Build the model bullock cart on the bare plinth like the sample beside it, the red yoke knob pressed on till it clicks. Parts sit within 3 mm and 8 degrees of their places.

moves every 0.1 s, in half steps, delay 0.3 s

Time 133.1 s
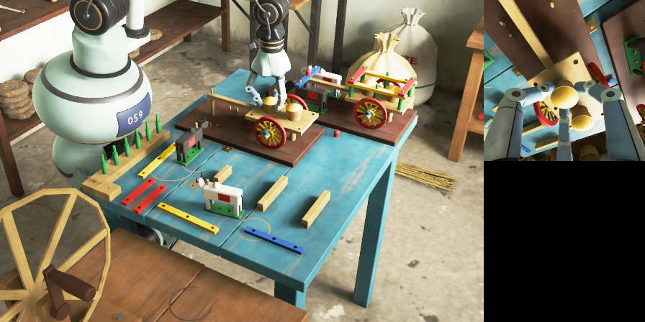C535 R512682574500600501600500500038t500474646i524513647m476514646e454557591

Rt500496500m498501500
hold
hold
hold
hold
hold
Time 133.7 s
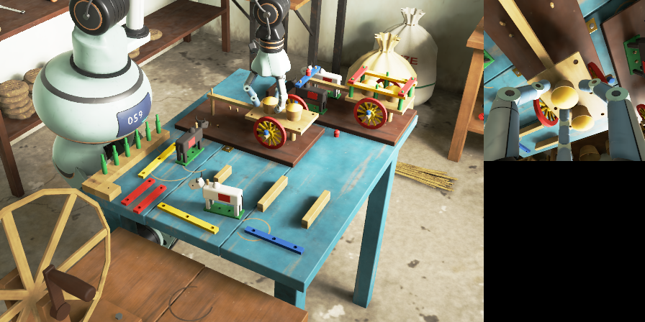C535 R512682574500600501600500500052t500466646i530517647m471517646e454557591

R500498500
R500496500
R500490500
R500478500
R500470500
R500470500
R500476500
hold
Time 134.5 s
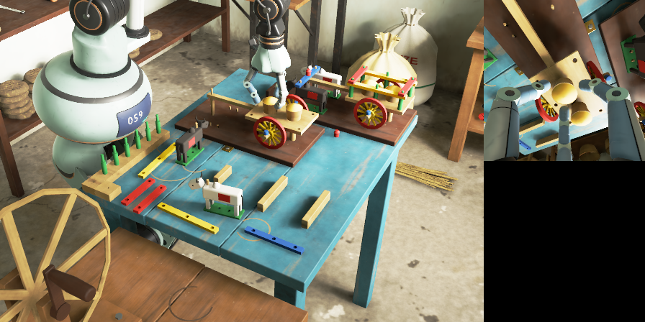C535 R512677574500600501600500500052t500466646i530517647m471517646e452555592

hold
hold
R486490493500506500500t500511500i490494500m510495500
R466480485500514500500
R443484474500524500500t500510500i490494500m509495500
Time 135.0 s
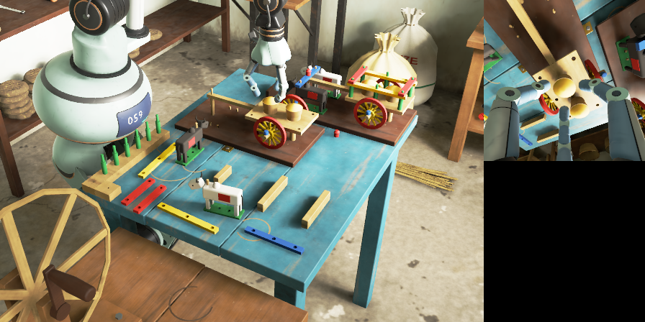C535 R512674574500600501600500500052t500466646i530517647m471517646e450554593

R424494464500532502500t500508497i489494495m510494496
R413498458500538502500t500502500i497498500m502498500
R411500459500538502500t500509497i489493495m511493495
R409500459500538500500t500497501i503501501m497501501
R409500459498540502500t500507497i490495495m510495496
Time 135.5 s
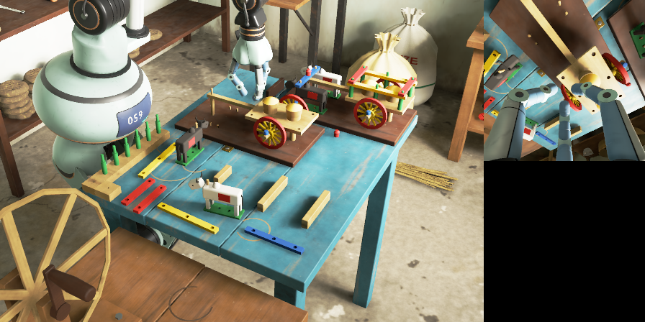C535 R496671566500600501597500476021t500480645i516509645m484509645e439548593

R408500457498540502500t500496502i506504503m495503503
R408500457498538502500
R411500459498538502500m493504503
R409500459498540502500
R410500457500538502500
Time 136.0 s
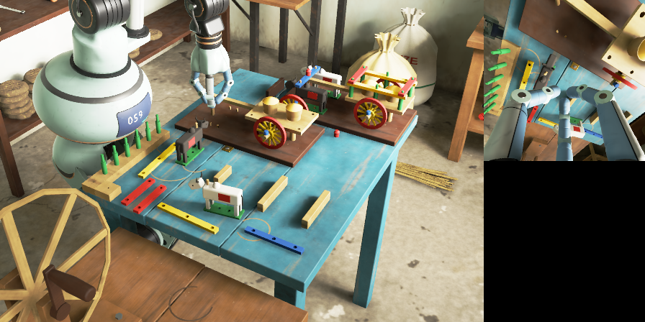C535 R471671555501600501582500443019t500481646i515509645m485509645e428544594

R410500457500538502500
R408500457498540502500
R408500457498538502500
R408502457498538502500
R408504457498538502500
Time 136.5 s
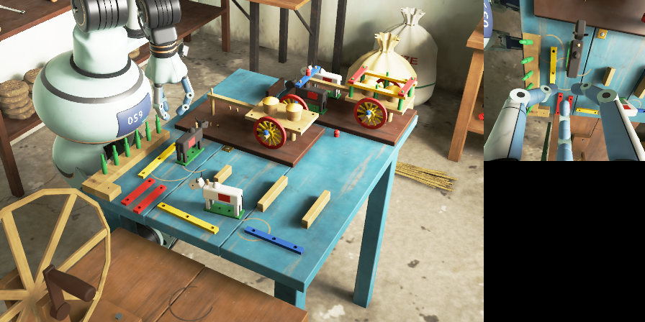C535 R446671544501600501555501417025t500479646i518511647m482511646e422542594

R408514457498538502500
R410526457498538502500
R422538462498534502500
R436542469498528502500
R458534479498518502500
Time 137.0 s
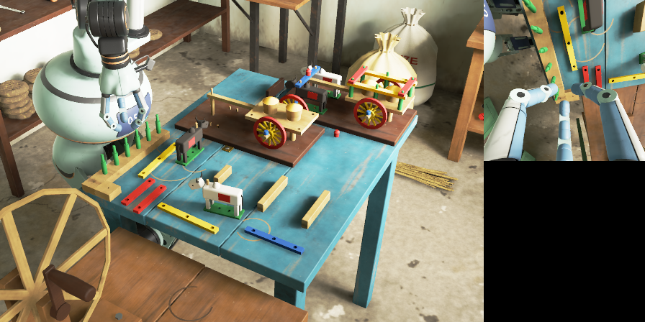C535 R422674533501600501522500403026t500479646i518511647m482511646e419544586

R479520488
R493510495500502500500
R498504498500502500500
R498502500
hold
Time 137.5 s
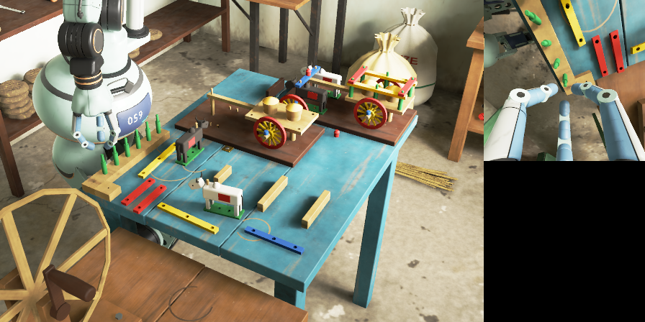C535 R412682528500600500508500400026t500479646i518511647m482511646e418547576

hold
hold
R502516500
R502532500
R502540500
R500540500
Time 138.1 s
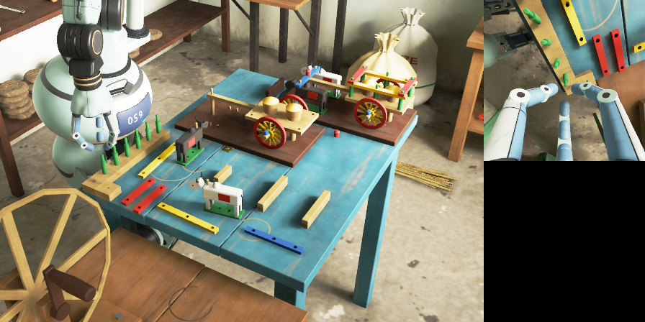C535 R412683528500600500507500400026t500479646i518511647m482511646e418548575

R500532502
R500526502
R500522500
R500520498
R500512500
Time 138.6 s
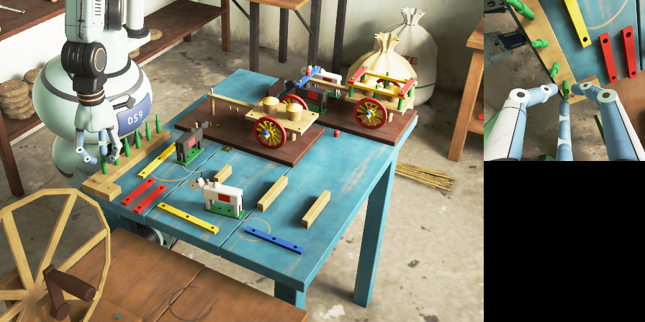C535 R412693528500600500507500400026t500479646i518511647m482511646e419552566

hold
R500500500
hold
hold
hold
Rt500505500i496497500m504498500
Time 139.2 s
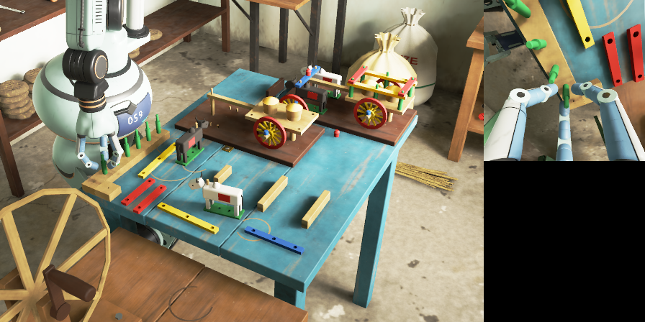C535 R412695528500600500507500400026t500479646i518511647m482511646e419554563

hold
Rt500505500i496497500m504498500
Rt500505500i495498500m504497500
Rt500505500i495498500m504498500
Rt500505500i495498500m504497500
Rt500505500i495497500m504497500
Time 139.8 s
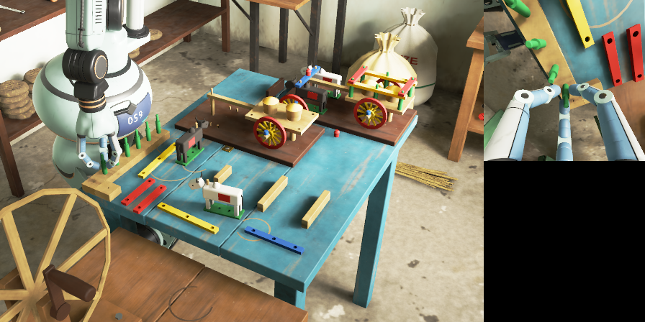C535 R412695528500600500507500400015t500485647i514508647m486508647e419554563

Rt500501499i497498498m502499499
Rt500503497i495496496m505497496
R500502500
Rt500504498i495498497m505498497
Rm504498498
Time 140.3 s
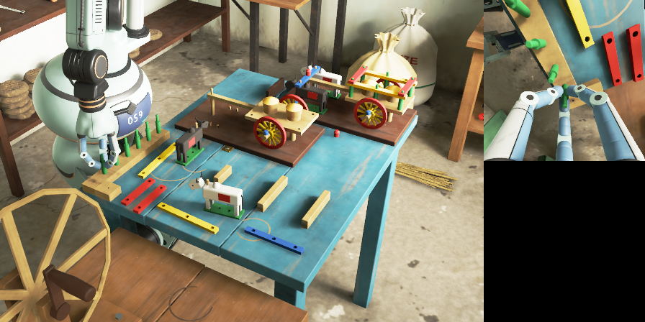C535 R412695528500600500507500400008t500489647i511506647m488507647e419554564

hold
Rt500503499
hold
R500490500
R500474500
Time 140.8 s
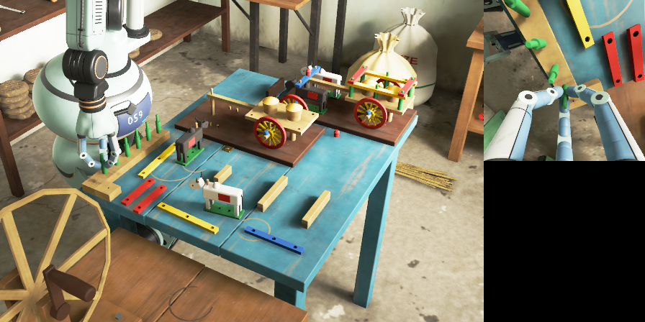C535 R412696528500600500507500400008t500489646i510506646m489507646e419554563

R500458500
R500444500
R502426500
R504408501
R520406508500496502500
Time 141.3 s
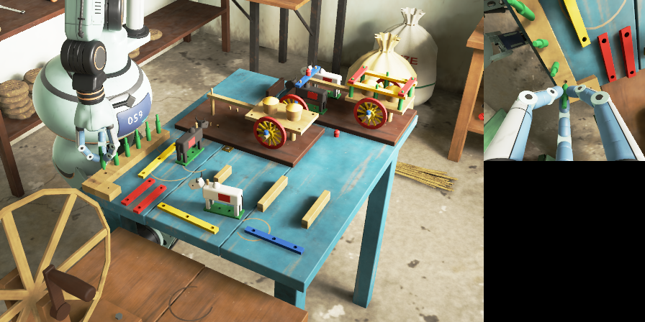C535 R412687528500600500507500400008t500489646i510506646m489507646e418549571

R545416517500488502500
R573440523502480500500
R593472530502476500500
R604492534502474500500
R608500535502472498500
